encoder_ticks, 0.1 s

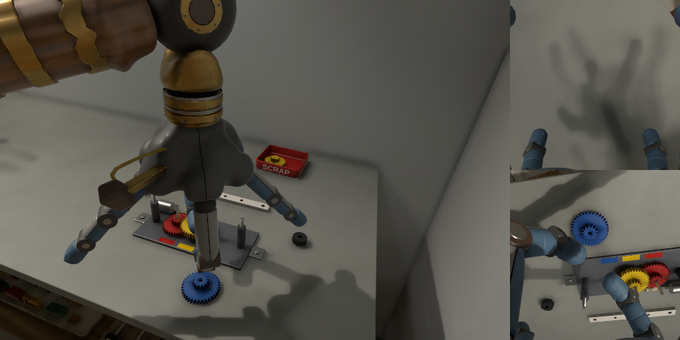R joints 74 9 -27 95 5 -103 -83, 414 -638 77, 1 1 -100, 80 60 1, 32, tips 0 -26 163, 146 0 158, 0 26 163, -145 0 159. L joints 78 12 -84 98 59 -98 30, 515 76 135, -13 -71 -69, -94 -12 31, 195, tips 0 110 179, 110 0 179, 0 -110 179, -110 0 179. Torso joints 524. Base. Camera 142 -796 374, 82 26 -50, 34 -94 6
2890,2153,1741,3131,2104,873,1100,32,0,-26,163,146,0,158,0,26,163,-145,0,159,2940,2180,1088,3165,2718,930,2386,195,0,110,179,110,0,179,0,-110,179,-110,0,179,524,0,0,2048

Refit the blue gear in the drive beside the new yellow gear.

2895,2145,1748,3092,2094,918,1083,33,0,-26,163,146,0,157,0,26,163,-147,0,157,2939,2181,1089,3164,2718,930,2386,195,0,110,179,110,0,179,0,-110,179,-110,0,179,524,0,0,2048
